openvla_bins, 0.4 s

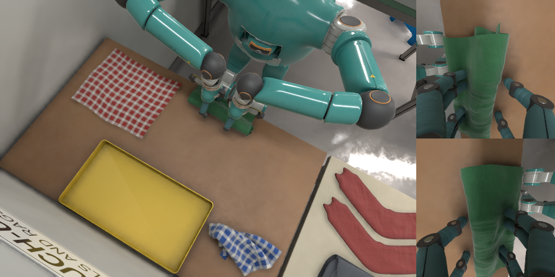R 9 -119 938, -2 34 94, 49 -82 30, 65, tips 0 -42 146, 12 41 147, -12 41 147. L 84 -69 926, -12 30 95, -49 81 -32, 65, tips 0 41 146, 12 -41 147, -12 -41 147. Base. Camera 1669, 7 -32 -95

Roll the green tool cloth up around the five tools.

128 128 129 128 128 128 127 128 127 128 128 129 128 128 129 128 128 128 129 128 128 128 128 128 128 128 128 129 128 128 129 128 128 128 128
